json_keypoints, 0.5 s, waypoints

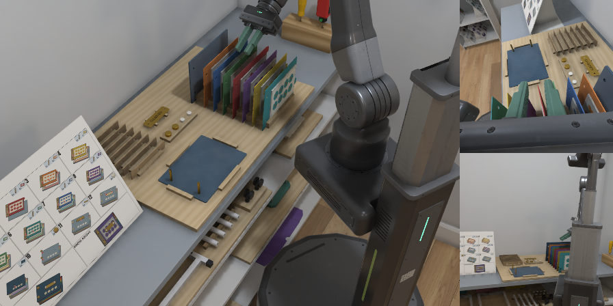R 425 141 1040, -35 78 -52, 93 36 -8, 22. Base. Camera -764 841 1961, 63 -35 -69, -49 -87 -1
{"arm": {"points": [466.8, 48.1, 1102.4, 405.5, 133.9, 1041.4, 444.6, 149.0, 1037.8]}, "base": [0.0, 0.0, 0.000]}

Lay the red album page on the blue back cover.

{"arm": {"points": [485.2, 37.5, 1038.0, 414.0, 121.0, 985.1, 450.6, 141.6, 985.0]}, "base": [0.0, 0.1, 0.000]}
